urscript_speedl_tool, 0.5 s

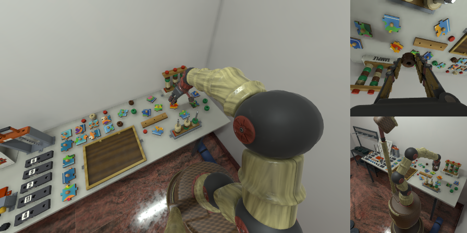R -4 602 548, -30 90 31, -73 0 -68, 42. Base. Head -9 56. Camera 828, 0 83 56, 100 0 0

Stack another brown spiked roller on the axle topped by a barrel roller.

speedl(in_tool([0.184, -0.084, -0.124, 0.15, 0.01, 0.32]), a=5)
rq_move(192)
set_base([0.000, 0.000, 0.000])
set_head([0.00, 0.00])
